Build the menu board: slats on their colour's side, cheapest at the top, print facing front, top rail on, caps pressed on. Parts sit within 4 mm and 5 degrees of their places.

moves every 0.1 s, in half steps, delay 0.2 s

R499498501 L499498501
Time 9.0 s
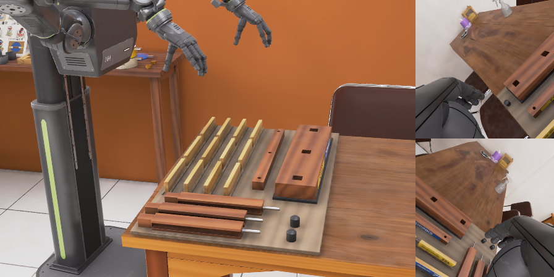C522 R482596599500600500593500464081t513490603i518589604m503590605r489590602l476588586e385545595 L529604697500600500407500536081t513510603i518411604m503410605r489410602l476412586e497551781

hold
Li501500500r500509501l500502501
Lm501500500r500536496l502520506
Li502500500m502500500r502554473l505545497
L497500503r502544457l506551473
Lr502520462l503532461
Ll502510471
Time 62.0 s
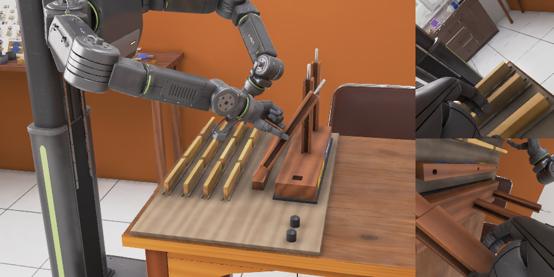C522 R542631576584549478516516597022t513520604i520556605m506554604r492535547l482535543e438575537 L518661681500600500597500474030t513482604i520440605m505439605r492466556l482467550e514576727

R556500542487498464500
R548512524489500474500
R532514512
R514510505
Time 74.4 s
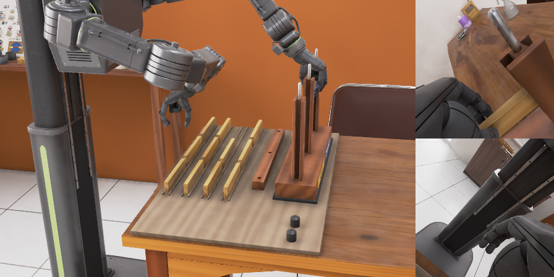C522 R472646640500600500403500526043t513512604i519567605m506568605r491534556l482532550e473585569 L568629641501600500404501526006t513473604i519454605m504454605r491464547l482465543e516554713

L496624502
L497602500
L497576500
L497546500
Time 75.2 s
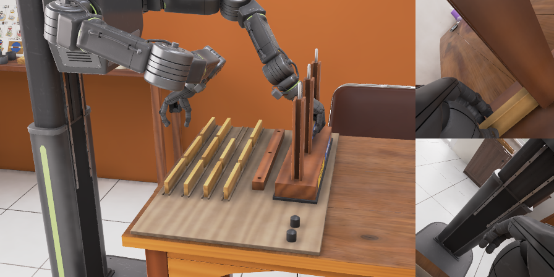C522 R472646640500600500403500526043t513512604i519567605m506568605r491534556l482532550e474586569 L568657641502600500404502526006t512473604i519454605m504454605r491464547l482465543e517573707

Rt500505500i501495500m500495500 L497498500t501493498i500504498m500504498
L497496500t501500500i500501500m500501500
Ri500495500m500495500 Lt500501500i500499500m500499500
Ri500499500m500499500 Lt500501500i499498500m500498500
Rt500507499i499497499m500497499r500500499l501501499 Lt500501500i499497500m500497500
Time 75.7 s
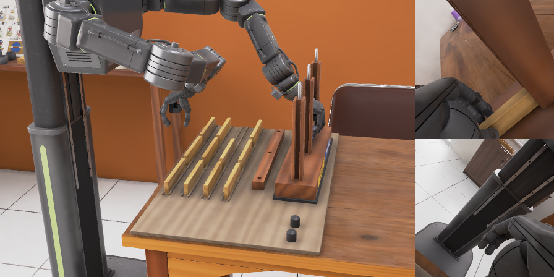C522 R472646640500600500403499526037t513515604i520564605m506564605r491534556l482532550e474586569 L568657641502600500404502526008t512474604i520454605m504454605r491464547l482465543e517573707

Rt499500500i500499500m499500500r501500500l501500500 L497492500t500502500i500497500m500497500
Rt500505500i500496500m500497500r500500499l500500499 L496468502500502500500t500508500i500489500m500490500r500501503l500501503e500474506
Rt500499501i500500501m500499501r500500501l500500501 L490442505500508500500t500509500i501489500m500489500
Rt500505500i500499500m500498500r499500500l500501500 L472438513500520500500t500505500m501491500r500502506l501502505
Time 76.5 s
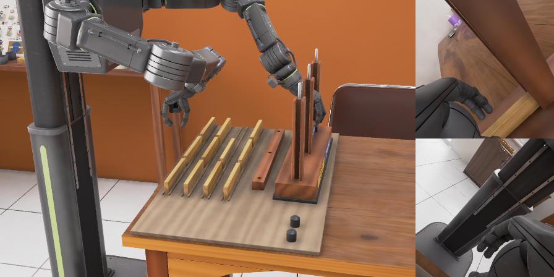C522 R472646640500600500403499526026t513521604i520560605m505560605r491534555l482533550e473585569 L564648643502600500406502535030t512483604i520440605m505440605r491466552l482467547e517566712

R504502501 L442480559500554500500l501500501e478484593
R526518504e514492518 L443484564500554500500e474492595
R554538508e526484540 L444486568501554501500e469500595
R586558515e539476564 L447488571501554501500r500501501l500501501e464504594
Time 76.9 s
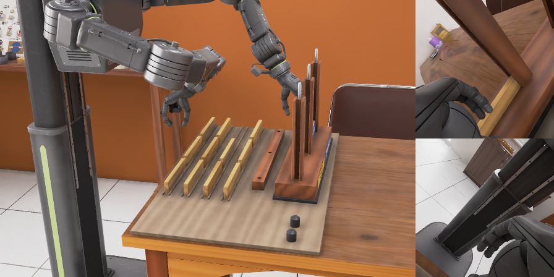C522 R472646640500600500403499526030t513518604i520560605m505561605r492534555l482533551e473585569 L555645651502600500419501559030t512482604i520440605m505439605r491465554l482466549e515563727

R603570517e543480584 L450490574500554500500e458506589
R600566517499502499500e539486586 L453492574500554500500e461510583
R584554514e530494578 L454492569500550500500e459512576
R554534508e517498553 L466494550500538500500e468512551
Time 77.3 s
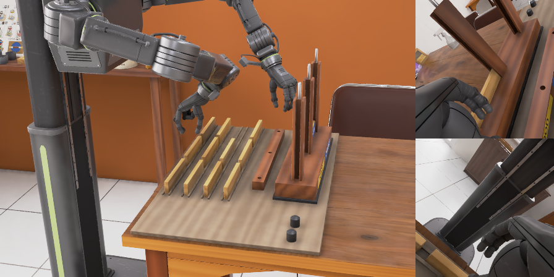C522 R483654642498600500403498526030t513518604i520560605m505561605r492534555l482533551e478583577 L547643661501600500440501580030t512482604i520440605m505439605r491466555l482467550e509564742

Re509500529
hold
hold
hold
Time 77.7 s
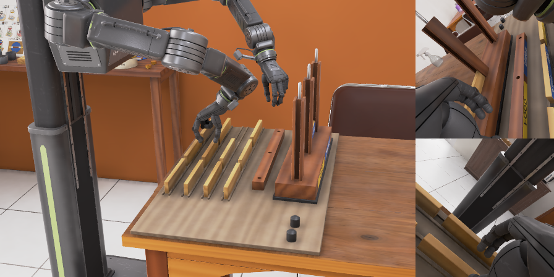C522 R494661644499600500404499527030t513518604i520560605m505561605r492534555l482533551e482582587 L542642671502600500459501591030t512482604i520440605m505439605r491466555l482468550e503565752

hold
R499518499501498499500t500503500i500497500m500497500 L492500500500510500500
R499534499t500505500i500495500m500495500 L486502504500522500500
R499542499i500495500 L479506505501534501500
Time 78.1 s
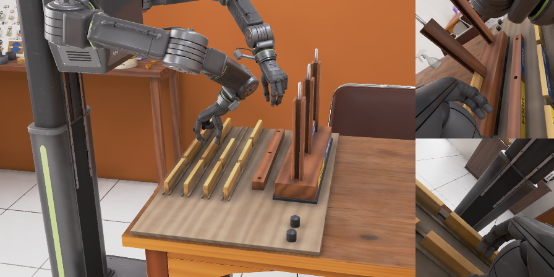C522 R495661644499600500404499527030t513518604i520560605m505561605r492534555l482533551e482582587 L542642671501600500460501592030t512482604i520440605m505439605r491466555l482468550e503565753

R499538499t500504500i500495500m500495500 L475506507501544501500
R499526499500500497500t500504500i500495500m500495500 L469506507501548501500
R499514499500500497500i500495500m500495500 L465506509500550500500
Rt500504500i500495500m500495500 L464504511500552500500
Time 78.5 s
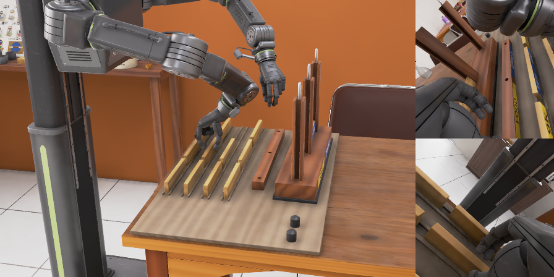C522 R495667644499600500403499526020t513523604i520555605m505556605r492534555l482533551e482586589 L540643672501600500474500597030t512482604i520440605m505439605r491466555l482468550e503566753

R496500499t500504500i500495500m500495500 L464504511500552500500
Rt500504500i500495500m500495500 L461504511500552500500
R496498499t500499500i500497500m500495500 L460504512500552500500
Rt500504499i499498499m500499499l500500499 L460504512499550501500e500508500
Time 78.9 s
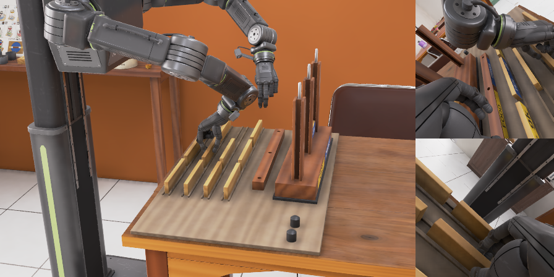C522 R495669644500600500403500526010t513527605i520549606m505549605r492534555l482533551e482587589 L535644674501600500501500600030t512482604i520440605m505439605r491466555l482468550e502570755

R496494499t501511497i499495498m500497498r500500498l500500498 L458504514499550501500
R493472499t502518494i499493497m500495497l501500498 L458504514500550500500
R489446501t502518494i499492497m499493497r500500497l501500498 L457504512500550500500
R483430504i498491497m499492496l501501498 L457504512501550501500
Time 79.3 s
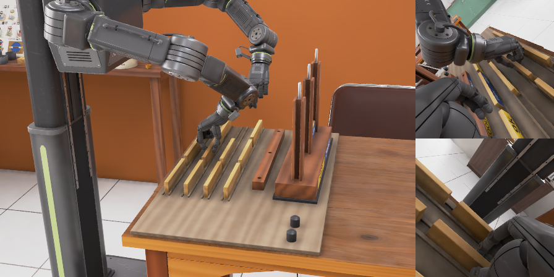C522 R494668644500600500403500526008t513527605i520547606m505548605r492534555l482533550e482587589 L528645676501600500529500596030t512482604i520440605m505439605r491466555l482468550e501572755

R478430504r500500498l501500498 L460506512501548501500
R482448502r500500498l500500498 L469504510501536501500
Rr500500498l500500498 L482502505
hold
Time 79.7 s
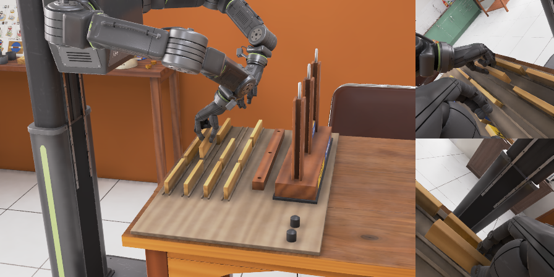C522 R493660645501600500403501526006t513529604i520547606m505548605r492534552l483533547e482581586 L522646678501600500553500585030t512482604i520440605m505439605r491466555l482468550e502573754

Rr499500498l500500498
hold
hold
Ri498491496r500501498l500501499
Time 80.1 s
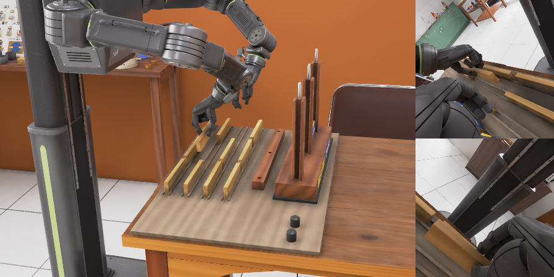C522 R492656645501600500403500526006t513529604i520547606m505547605r492534550l482533545e482579585 L520646679500600500561500579030t512482604i520440605m505439605r491466555l482468550e502574754

hold
L496498496
hold
hold
hold
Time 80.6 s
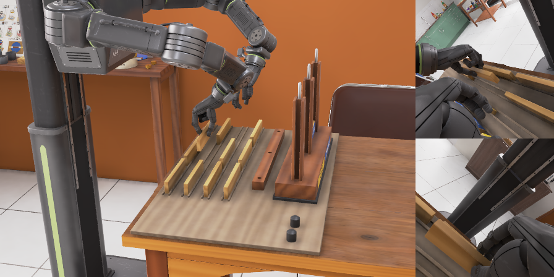C522 R492656645500600500403500526006t513529604i520547605m505547605r492535548l482534543e482579585 L520646679500600500561500579030t512482604i520440605m505439605r491466555l482468550e502574754

hold
R507490493503510503500 L493504502500512500500
R517482483506522502500 L486508504500524500500
R528472474509536505500 L482514505500536500500
R535466470512544505500 L478518507500544500500e514504478
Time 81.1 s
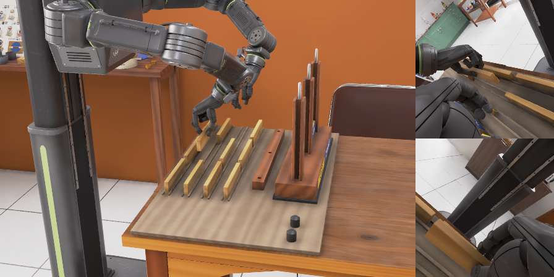C522 R492656645500600500404500527006t513529604i520547605m505547605r492535548l482534543e482579584 L520646678500600500562500579030t512482604i520440605m505439605r491466555l482468550e502574754

R538462469512548505500 L476520508500550500500
R539462471513550504500 L474520509500552500500
R540462474514550502500 L475520510501552499500
R540462474516550501500 L474520509501552499500
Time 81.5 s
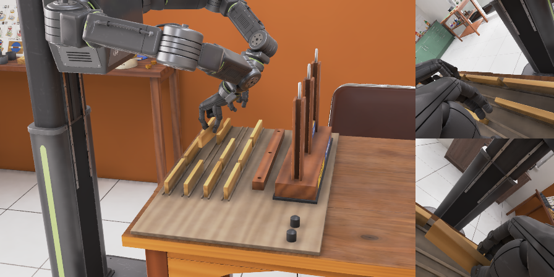C522 R497651641498600506411496546006t513529604i520547605m505547605r492535548l482534543e479578577 L517649680500600500577500563030t512482604i520440605m505439605r491466555l482468550e504575751

R538462475516550501500 L474520509500552500500
R537464477517552499500 L474522509500552500500e519508463
R536466478517552499500 L475522507500552500500e522494460
R533468478517550499500 L476520508500552500500e522488460
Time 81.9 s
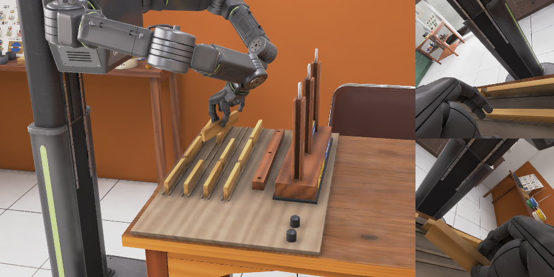C522 R503645637500599514427490568006t513529604i520547605m505547605r492535548l482534543e475577568 L513652681500600500592500539030t512482604i520440605m505439605r491466555l482468550e506577747

R531470480515550498500 L475520510503552500500e522490458
R527472481515550498500 L475520510503552500500e521488455
R525474484514550496500 L475522510500552500500e519492458
R523478486514552496500 L475520510500552500500e516496461
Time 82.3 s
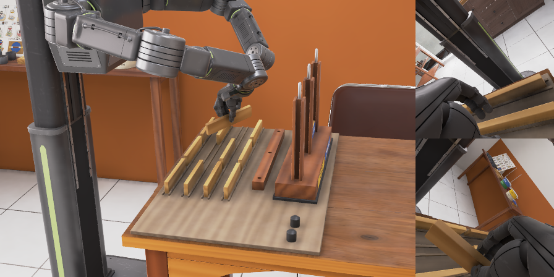C522 R510640634505597522448484584006t513529604i520547605m505547605r492535548l482534543e470576560 L510656683500600500599500512030t512482604i520440605m505439605r491466555l482468550e509576741

R519480488514552496500 L479516508500544500500
R516484488514552496500 L482514505500536500500
R514486491513550498500 L489508503500522500500
R511488494511550499500
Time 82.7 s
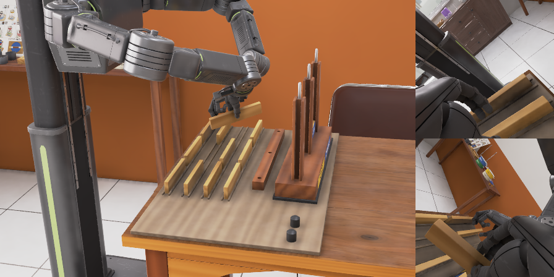C522 R514637632513595526473478594006t513529604i520547605m505547605r492535548l482534543e464576554 L506660684500600500599500484030t512482604i520440605m505439605r491466555l482468550e512575736

R508490497510552501500 L496500502
R507492495509552502500
R505490497507552501500
R508490497506552502500
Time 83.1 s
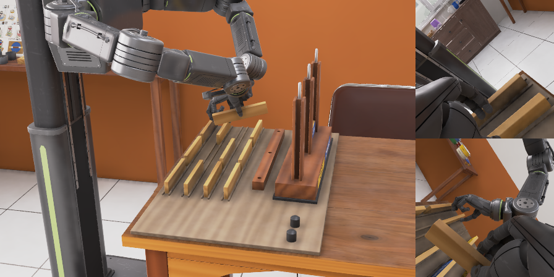C522 R517635631522594527500472596006t513529604i520547605m505547605r492535548l482534543e459574549 L505661684500600500597500474030t512482604i520440605m505439605r491466555l482468550e512575734

R508488497504552501500
R512486495504552501500
R515482492503552503500
R520480486503554503500e535394563
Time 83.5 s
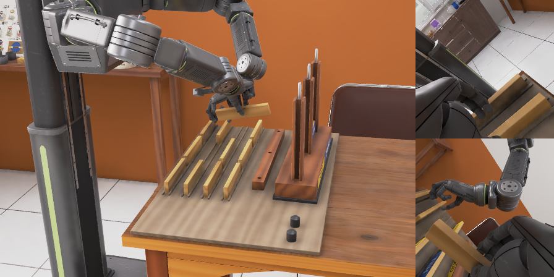C522 R518634630527593524527469591006t513529604i520547605m505547605r492535548l482534543e459564549 L505661684500600500597500474030t512482604i520440605m505439605r491466555l482468550e512575734

R524478482500554503500e528412559
R527476476500554503500e518432549
R530474473500554503500e511448536
R534470471500554503500e506462527
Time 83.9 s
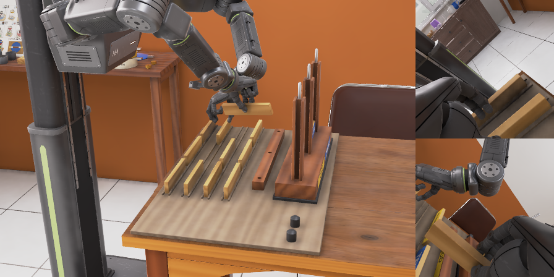C522 R522631629532593517552468579006t513529604i520547605m505547605r492535548l482534543e464547557 L505661685500600500597500474030t512482604i520440605m505439605r491466555l482468550e512575734

R535468470500554503500e503470521
R535466470500552503500e501476517
R536462465502552504500e498480509
R538460464502552504500e498486506
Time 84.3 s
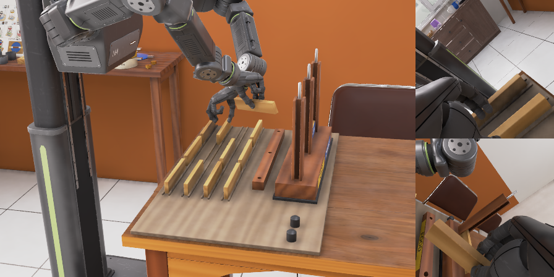C522 R527627624534594508573468560006t513529604i520547605m505547605r492535548l482534543e465540562 L505661684500600500597500474030t512482604i520440605m505439605r491466555l482468550e512575734

R538456464504552504500e497492500
R536454463506554502500e497498497
R535450461506552502500e495504493
R535448461507552504500e497510489
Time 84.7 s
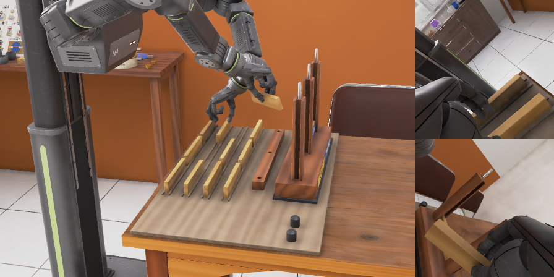C522 R533621618533594500588470537006t513529604i520547605m505547605r492535548l482534543e465537563 L505661685500600500597500474030t512482604i520440605m505439605r491466555l482468550e512575734

R532446461509552502500e496516486
R530444463510552504500e500508494
R528442463511552502500
R528440466511550502500
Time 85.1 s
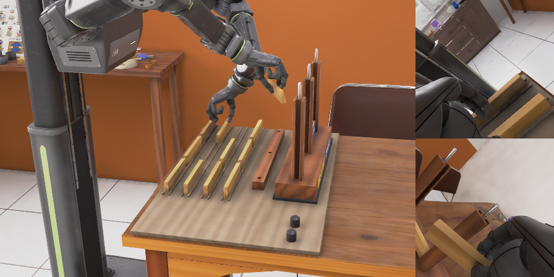C522 R539613612530595495595470509006t513529604i520547605m505547605r492535548l482534543e464538562 L505661685500600500597500474030t512482604i520440605m505439605r491466555l482468550e512575734

R543450466511542502500
R560464465509532502500
R572480468e526508528
R569494473e529512528
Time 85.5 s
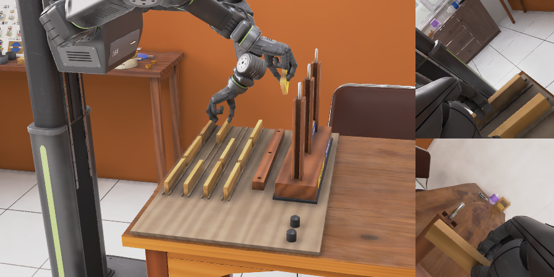C522 R545604606527596493594472481006t513529604i520547605m505547605r492535548l482534543e464537562 L505661685500600500597500474030t512482604i520440605m505439605r491466555l482468550e512575734

R549498482
R526500491
hold
hold
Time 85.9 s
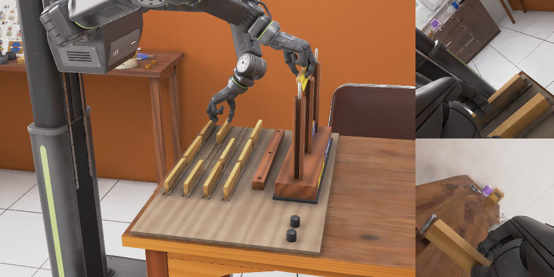C522 R555602602525597493593474473006t513529604i520547605m505547605r492535548l482534543e467538566 L505661685500600500597500474030t512482604i520440605m505439605r491466555l482468550e512575734

hold
hold
hold
hold
L499500501
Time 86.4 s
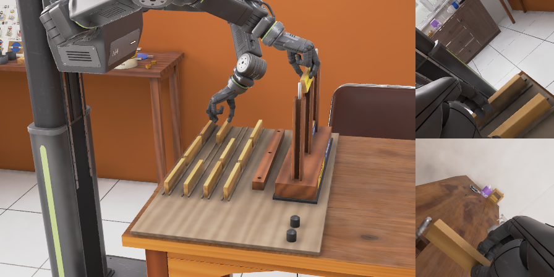C522 R557603602526596493593474473006t513529604i520547605m505547605r492535548l482534543e468538567 L505661685500600500597500474030t512482604i520440605m505439605r491466555l482468550e512575734

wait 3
R496506499500504500500 L500518500t500497500i500503500m500503500
R496512499 L501534499t500495500i500505500m500505500
R492514500500504500500 L501542499i500505500m500505500
R492512500 L501538499501502499500t500496500i500505500m500505500
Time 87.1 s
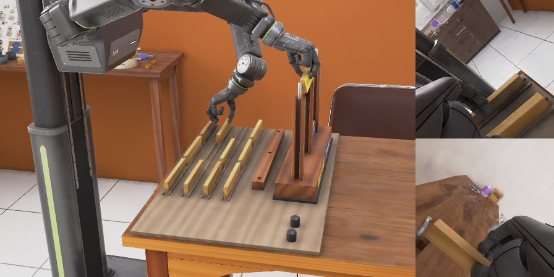C522 R557603602525596493592474472006t513529604i520547605m505547605r492535548l482534543e468538567 L505662685500600500597500474027t512481604i520441605m505441605r491466555l482468550e512575734

R487510502 L500526500t500496500i500505500m500505500
R485506502 Lt500496500i500506500m500505500
R483504504 L497504500500500500500t500496500i500506500m500505500
R486504504 Lt500496500i500506500m500505500
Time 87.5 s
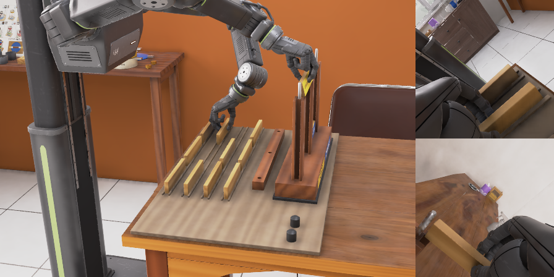C522 R556605602525596492592474471006t513529604i520547605m505547605r492535548l482534543e468540567 L506668685500600500596500474016t513475604i520448606m505447605r491466555l482468550e512579732

R490506502502500507500 L494498500t500496500i500506500m500506500
R497508500504500517500 Lt500501500i500501500m500506500
R505512497507500525500 Lt500496499i499503499m500502499
R512518495510500533500 L497496500t501488496i499505497m500503497r500500498l501499498
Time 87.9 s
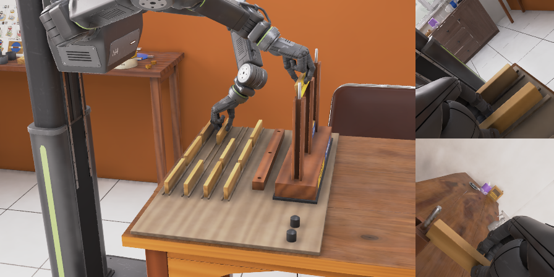C522 R554606602524597493592475471006t513529604i520547605m505547605r492535548l482534543e468540566 L505668685500600500597500474008t513474605i520453606m505453606r491466555l482468550e512580732

R514528496510500533500 L494472500t502481494i498508497m499505496e502482504
R513540498510500531500e525528523 L490446502t502481493m499507496r500500497e501464514
R506564500e527538521 L485430505t502483494i498509497l501500498e498448517
R501586499503500511500 L479430505i498510496r500500498e501440514
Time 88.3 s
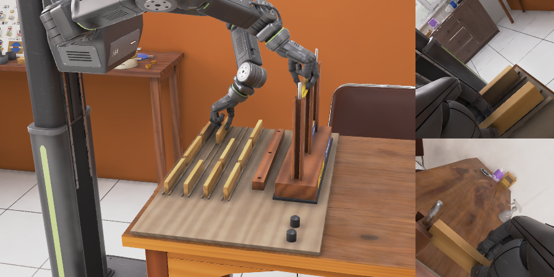C522 R556610602507600498595493470006t513529604i520547605m505547605r492535548l482534543e470541568 L505666685500600500596500474007t513472604i520453606m505453605r491466554l482467549e512579732

R499610499e523578502 L482448505r500500498l500500498
R499624499 Lr500500498l500500498
R499632499
R497634500 Lr500500498l500500498
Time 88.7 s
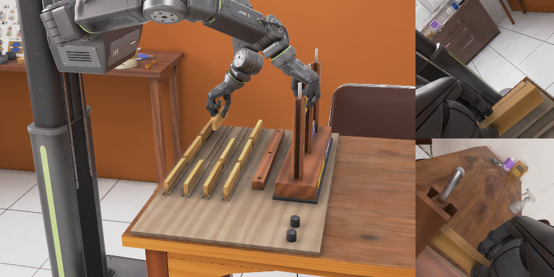C522 R556624602500600500595500470006t513529604i520547605m505547605r492535548l482534543e474548571 L503656686501600500597499474006t513472604i520453606m505453605r491466551l482467546e512571735

R497632500e513600512 Le501500496
R494624500
R494602500 Lr500499498l500499499
R496576499
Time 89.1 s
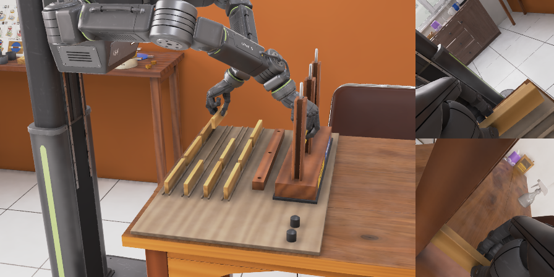C522 R556645602499600500595501470006t513528604i520547605m505547605r492535548l482534543e477563571 L502656686500600500597500474006t513472604i520453606m505453605r492466549l482467544e512569735

R497546500t501518493i498492497m500493497r500501499l500501499
R497522500
hold
hold
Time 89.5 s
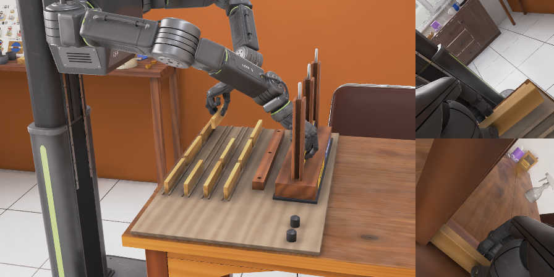C522 R556657602500600500595500470006t512528604i520547605m505547605r492535547l482535543e478574573 L502656686500600500597500474006t513472604i520453606m505453605r492465548l482466544e512569735

hold
R499498499t501509497i499496498m499496498 L500492497500488500500
R499496499t500500501i500499500m500499500 L500484497500476497500
Rt500499500i500501500m500501500 L503476497498464496500
Rt500499500i500502500m500502500 L504472496498456496500
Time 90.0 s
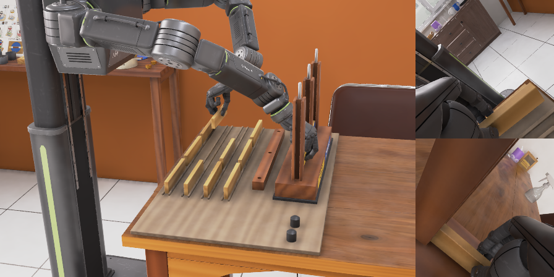C522 R556657602500600500595500470006t512528604i519547605m506548605r492536547l482535542e478574574 L502656686500600500597500475006t513472604i520453606m505453605r492465548l482466543e512569735

Rt500499499i500503500m500503500 L505468494498450496500
R497492500t500498499i500503500m500503500 L507466493497448497500
R494468500t500492500i500509500m500509500r500500501l500499503 L509464490496446496500e480482538
R489442501500494500500t500491500i500510500m500510500r500499505 L509464487496448496500
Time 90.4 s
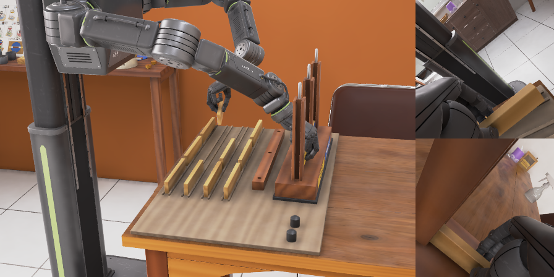C522 R556657602500600500595500470011t512526605i519549605m505550605r492536547l482535542e478574573 L503652685502600500600498496006t513472604i520453606m505453605r492465548l482466543e510568741

R472438507501482499500t500494500r500499504l501498505 L513464485496448496500
R454450510500466497500l500499502 L513462482496448496500
R441466515500456497500r500498503l500500501 L516460482496448496500
R437476514499450499500l500500501 L517460481496448496500
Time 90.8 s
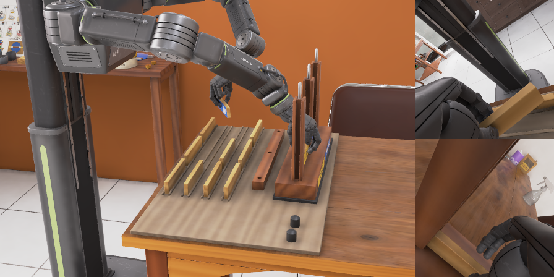C522 R555651602500600500596500473029t512518604i520559605m506559605r492535550l482534546e477570571 L505646683505600499597496525006t513472604i520453606m505453605r492465548l482466543e506565747

R437480514500450500500r500499503e466470454 L519460479496448496500
R438482512500448500500e469470462 L520460478494448498500
R440484511500448500500r500501502l501499502e465484458 L524460476494448498500e484484521
R441488509499448499500e464490460 L524460476494446498500t501484494r500499499l500499499e487484515
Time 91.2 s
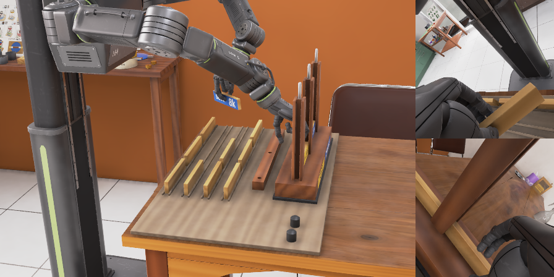C522 R546646604502600499600498497030t512517604i520560605m506561605r492533553l482533548e472565562 L508640680507600498586495551006t513472604i520453606m505453605r492465548l482466543e503563752

R445488507499448499500l500500501e465494461 L525458474494448498500
R448490504499448499500l500500501e467496465 L527460473493448496500
R451490504500448500500e470492471 L528460471493448496500
R452492503500450500500e472494475 L528462471493448496500
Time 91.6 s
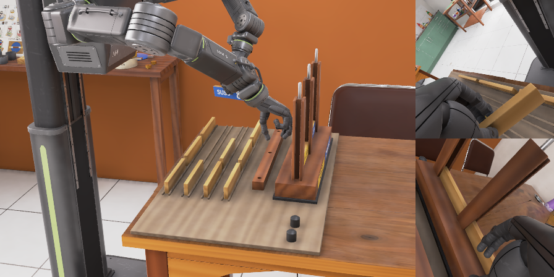C522 R537644606502600499597498525030t512517604i520560605m506561605r492534555l482532549e466562556 L513634676509600498567495574006t512472604i520454606m505453605r492465547l481465543e501560755

R455492503499450499500e473496476 L531460471491448498500e492494509
R456494501499450499500e475504477 L532460470491448498500e495494506
R457496500499448499500e475506477 L535460470491448498500
R460500499499448499500e481514483 L535460470491448498500
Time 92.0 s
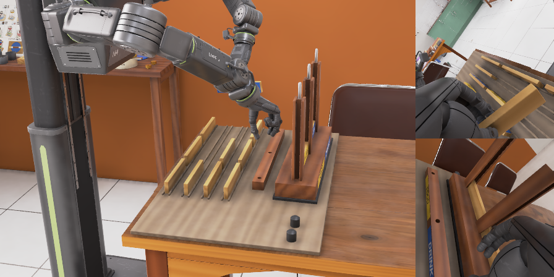C522 R530643606503600499586498551030t512517604i520560605m506561605r492534555l482532550e461561551 L518628672512599497544497590006t512472604i520454606m505453605r492465547l481465543e499558757

R462500498499448499500e479518481 L536460468490448496500e501486496
R463502496497448497500 L536460468490448496500e504490493
R464502498497448497500 L536462468490448496500
R466504496499446499500 L538462467490448496500
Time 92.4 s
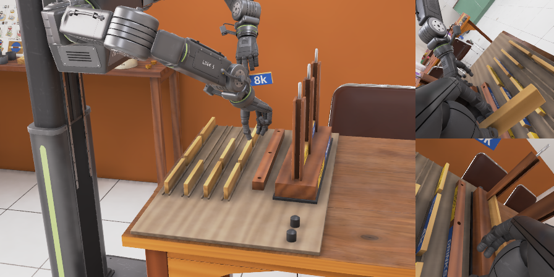C522 R524642606504600499569498572030t512517604i520560605m506561605r492534555l482532550e457563547 L524622667514599496517501599006t512472604i520454606m505453605r492465547l481465543e499555757

R469504496499446499500 L541464466489448498500
R471506493499448499500 L541466466489448498500
R471508493496448499500 L542466468489448498500
R474508493496448499500 L544468469489448498500
